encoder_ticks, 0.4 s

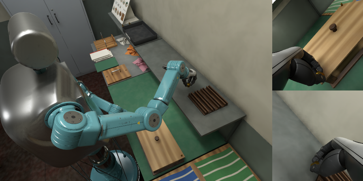R joints 56 8 -34 64 15 -74 28, 646 -139 374, 4 0 -100, 100 -1 4, 8, tips 15 39 125, 21 61 126, 3 63 127. L joints 11 6 -64 85 -15 -62 52, 307 -38 99, -4 3 -100, -95 32 5, 8, tips 15 -37 126, 20 -60 124, 3 -61 125. Torso joints 528. Base. Camera 116 -584 1064, 28 62 -73, 84 -52 -12
2688,2136,1658,2778,2224,1203,2364,8,15,39,125,21,61,126,3,63,127,2173,2113,1317,3020,1874,1340,2637,8,15,-37,126,20,-60,124,3,-61,125,528,0,0,2048

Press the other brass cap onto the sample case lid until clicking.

2587,2216,1647,3043,2229,1077,2430,0,14,56,118,21,53,124,5,50,121,2174,2111,1317,3011,1875,1342,2637,0,16,-57,118,20,-51,122,5,-51,122,527,0,0,2048
